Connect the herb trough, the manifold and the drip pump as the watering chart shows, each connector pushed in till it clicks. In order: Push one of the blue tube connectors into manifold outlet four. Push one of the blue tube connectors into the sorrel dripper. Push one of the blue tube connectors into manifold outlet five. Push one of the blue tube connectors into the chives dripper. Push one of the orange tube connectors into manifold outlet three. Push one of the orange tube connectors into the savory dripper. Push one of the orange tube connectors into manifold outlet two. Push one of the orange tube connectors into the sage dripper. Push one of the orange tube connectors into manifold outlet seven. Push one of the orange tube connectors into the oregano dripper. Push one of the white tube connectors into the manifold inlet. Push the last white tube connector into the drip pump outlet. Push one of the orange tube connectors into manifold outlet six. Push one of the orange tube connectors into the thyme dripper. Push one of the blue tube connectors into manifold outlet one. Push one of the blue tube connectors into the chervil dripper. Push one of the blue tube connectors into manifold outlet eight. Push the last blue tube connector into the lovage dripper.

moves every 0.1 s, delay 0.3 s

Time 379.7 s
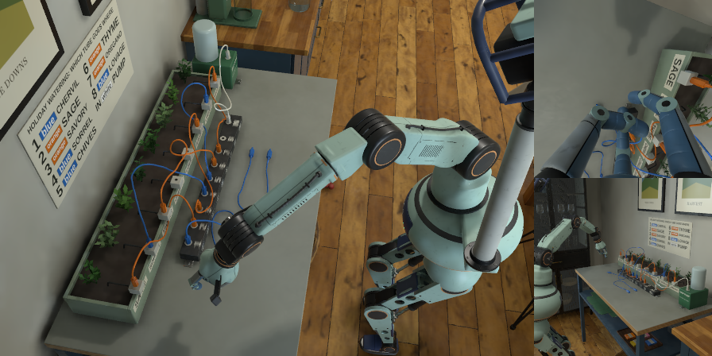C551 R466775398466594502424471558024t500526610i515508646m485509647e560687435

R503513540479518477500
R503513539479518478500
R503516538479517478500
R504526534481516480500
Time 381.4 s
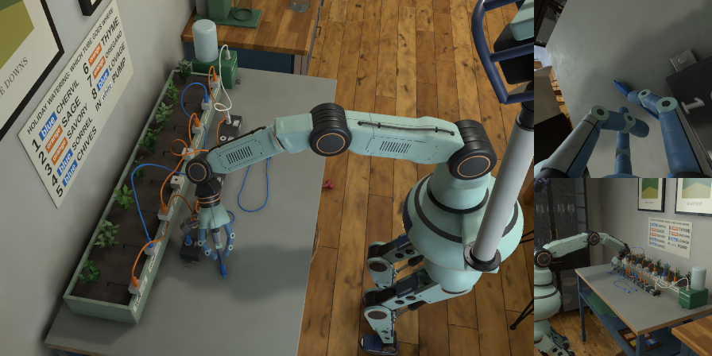C551 R471797430516581443479559578024t500526610i515508646m485509647e542714469

R501503496
R501503495
R501503495
R501503496
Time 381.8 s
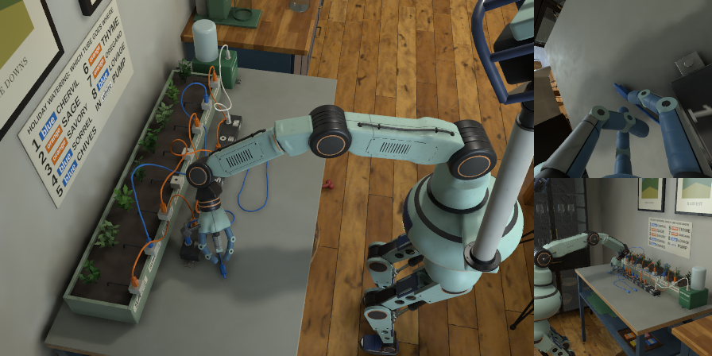C551 R471799428516581443479559578024t500526610i515508646m485509647e541714467

R501504496
R501504496
R501503496
R500503497
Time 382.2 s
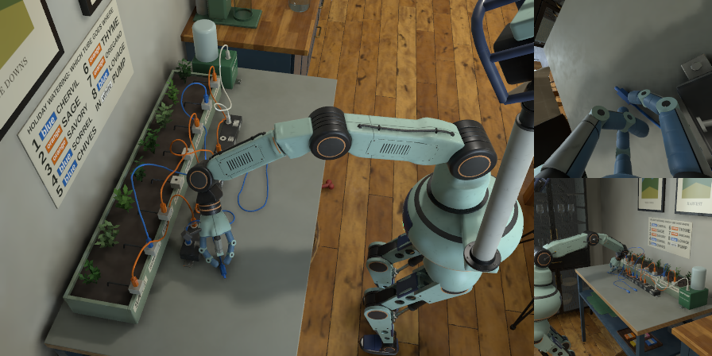C551 R472800426516581443479559578024t500526610i515508646m485509647e541715466

R500503499
R500503500
R500504500
R500504500
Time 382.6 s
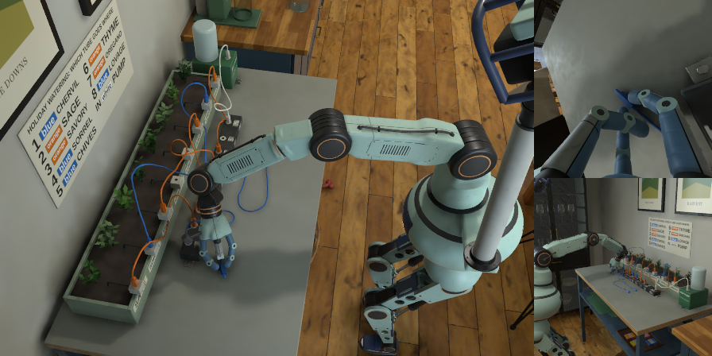C551 R472802424516581443479559578024t500526610i515508646m485509647e541716466

R500504500
R500503500
R500503500m501500500
R500500500i500501501
